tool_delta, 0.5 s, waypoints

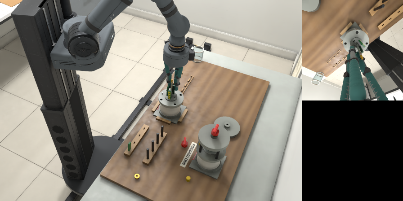R 98 905 968, 0 100 1, -47 1 -88, 21. Base. Camera 1070, 0 72 70, 100 0 0

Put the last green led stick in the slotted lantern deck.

R494530426500499480505 B500500500
